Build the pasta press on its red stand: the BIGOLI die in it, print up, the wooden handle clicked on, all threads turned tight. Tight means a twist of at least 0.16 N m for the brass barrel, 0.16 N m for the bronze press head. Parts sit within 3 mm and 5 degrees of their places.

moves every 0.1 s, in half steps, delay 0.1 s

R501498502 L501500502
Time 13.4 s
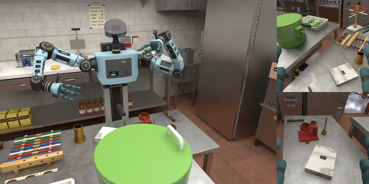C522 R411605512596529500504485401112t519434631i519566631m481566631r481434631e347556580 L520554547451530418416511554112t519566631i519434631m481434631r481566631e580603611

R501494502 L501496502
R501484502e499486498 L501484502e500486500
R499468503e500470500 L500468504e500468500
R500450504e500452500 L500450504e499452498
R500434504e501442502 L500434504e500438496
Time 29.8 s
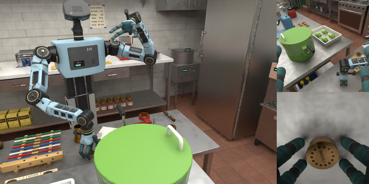C522 R437674465500600500534500594050t519467631i519533631m481533631r481467631e366604491 L483524524476530408405510528112t519566631i519434631m481434631r481566631e523573602

Rt500505500i500495500m500495500r500505500
hold
Rt500505500i500495500m500495500r500505500
Rt500505500i500495500m500495500r500506500
Rt500505500i500495500m500495500r500506500
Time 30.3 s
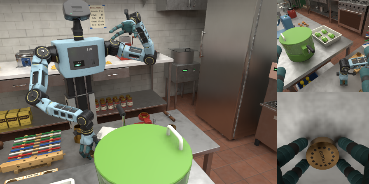C522 R437674465500600500534500594040t519472631i519528631m481528631r481472631e366604491 L483524524476530408405510528112t519566631i519434631m481434631r481566631e523573602

Rt500505500i500495500m500495500r500506500
Rt500505500i500494500m500494500r500503500
Rt500505500i500498500m500499500r500500499
Rt500509497i500486495m500486495r500515495
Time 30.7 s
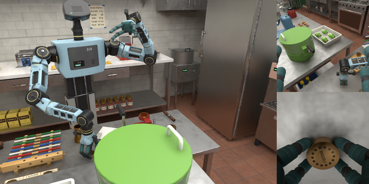C522 R437674465500600500534500594031t519477631i519524632m481524632r481476632e366604491 L483524524476530408405510528112t519566631i519434631m481434631r481566631e523573602

Rt500517493i500473489m500473489r500529488
R498494501t500517493i500472488m500472488r500529488
R501468502
R502434504499500498500
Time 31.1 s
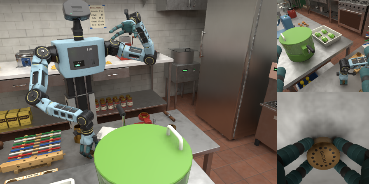C522 R437674465500600500534500594026t519480630i519522631m481522631r481479631e366604491 L483524524476531408405510528112t519566631i519434631m481434631r481566631e523573602

R512396510493496490500
R524370521486492480500t499516494i500472488m500471488r500528488
R544362538477484467500t499518492i500468485m500468485r500531485
R563370553467478454500t499521491i500465482m500465482r500535482
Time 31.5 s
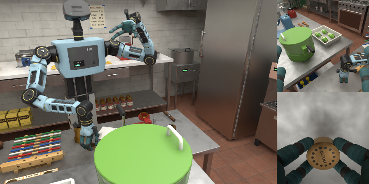C522 R440659466506600496532502595026t519480630i519522631m481522631r481479631e363602489 L483524524476530408405510529112t519566631i519434631m481434631r481566631e523573602

R585398569461470446500t499522490i500464481m500464481r500536481
R599430580457468441500
R596460579460470448500
R584480567468476460500
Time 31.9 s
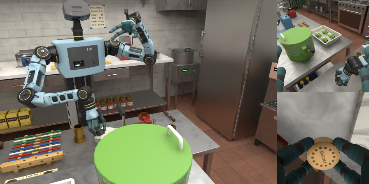C522 R453644475534592479521515597025t519480630i519522631m481522631r481479631e358602489 L483524524476530408405510529112t519566631i519434631m481434631r481566631e523573602

R555490546480486474500
R529496526
hold
hold
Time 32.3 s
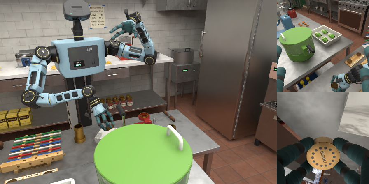C522 R462642482548583472516523596025t519481630i519522631m481522631r481479631e359605492 L484524524476530408405510528112t519566631i519434631m481434631r481566631e523573602

R499498503499498498500
hold
hold
hold
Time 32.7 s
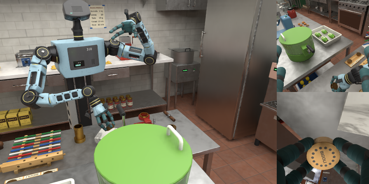C522 R462642483549583472515523596025t519481630i519522631m481522631r481479631e359605492 L483524524476531408405510528112t519566631i519434631m481434631r481566631e523573602

B499506497
B496515492
B493527485
B491538479
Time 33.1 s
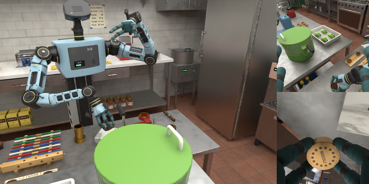C522 R463642484549582472516523596025t519481630i519522631m481522631r481479631e360605494 L484524524475531408405511530112t519566631i519434631m481434631r481566631e525573603

B490548475
B488555471
B487560468
B486563466
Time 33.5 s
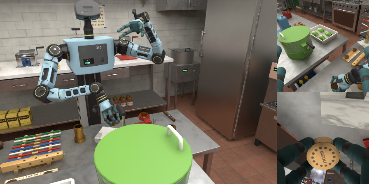C522 R470642495547582468523523594025t519481630i519522631m481522631r481479631e367605511 L494524534468531410408510537112t519566631i519434631m481434631r481566631e538573608

B486563466
Rt499521491i501464480m501464480r501535481 B487561467
B488557469
B489552472
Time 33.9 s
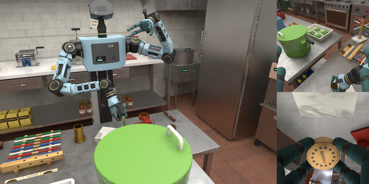C522 R479642508543582464532523592025t520480630i519522631m481522631r481479631e377605533 L507524545459530414412510546112t519566631i519434631m481434631r481566631e558573613

B490544476
B492534481
Ri501464481m501464481r501536481 B494523488
Ri501464481m501464481r501536481 B497512494
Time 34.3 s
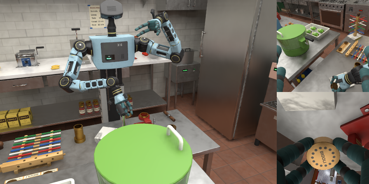C522 R486642515541583461538523589025t520480630i519522630m481522631r481479631e387605549 L517524550454530417415510551112t519566631i519434631m481434631r481566631e572573615

Ri501464481m501464481r501536481
Ri501464481m501464480r501536481
Ri501464481m501464480r501536481
Ri501464481m501464480r501536481
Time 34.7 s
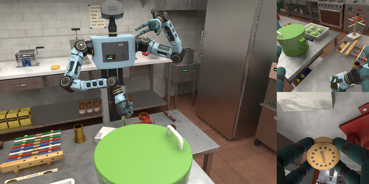C522 R486642516541583461539523589025t520480630i519522631m481522631r481479631e388605551 L516524550453531417415510552112t519566631i519434631m481434631r481566631e575573616

Ri501464481m501464481r501536481
Ri501464481m501464480r501536481
Ri502464481m502464480r502536481
Ri502464481m502464480r502536481
